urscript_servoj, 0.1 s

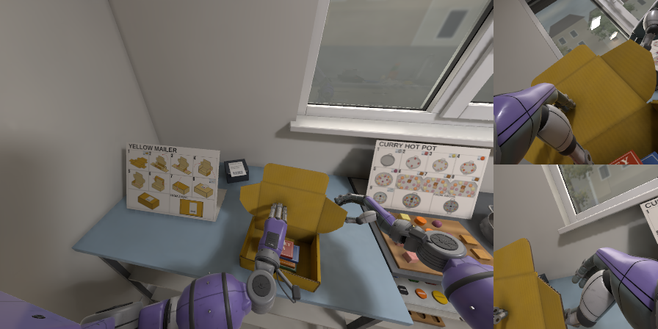R joints 39 48 -31 81 128 -30 -22, 551 -198 948, 15 86 -49, 97 -3 25, 45, tips 14 17 124, 21 77 125, 4 78 126, -13 78 122. L joints 32 19 -63 100 -67 -58 89, 483 -12 892, 77 -6 -64, -64 5 -77, 96, tips 16 9 124, 21 -104 125, 4 -106 125, -12 -107 122. Torso joints 489. Base. Camera 138 21 1396, 78 19 -60, 24 -97 0
servoj([0.6808, 0.8325, -0.5347, 1.4208, 2.2316, -0.5283, -0.3905]) # right
rq_move(134) # right
set_thumb([0.014, 0.017, 0.124]) # right
set_index([0.021, 0.077, 0.125]) # right
set_middle([0.004, 0.078, 0.126]) # right
set_ring([-0.013, 0.078, 0.122]) # right
servoj([0.5536, 0.3295, -1.0976, 1.7412, -1.1608, -1.0116, 1.5588]) # left
rq_move(0) # left
set_thumb([0.016, 0.009, 0.124]) # left
set_index([0.021, -0.104, 0.125]) # left
set_middle([0.004, -0.106, 0.125]) # left
set_ring([-0.012, -0.107, 0.122]) # left
set_torso([0.489])
set_base([0.000, 0.000, 0.0000])

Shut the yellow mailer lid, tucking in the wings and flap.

servoj([0.6181, 0.8849, -0.5362, 1.5450, 2.2169, -0.4443, -0.3408]) # right
rq_move(132) # right
set_thumb([0.015, 0.016, 0.124]) # right
set_index([0.021, 0.078, 0.125]) # right
servoj([0.5532, 0.3256, -1.1012, 1.7199, -1.1763, -1.0099, 1.5788]) # left
set_thumb([0.019, 0.018, 0.120]) # left
set_index([0.021, -0.106, 0.125]) # left
set_middle([0.003, -0.107, 0.124]) # left
set_base([0.000, 0.000, 0.0001])
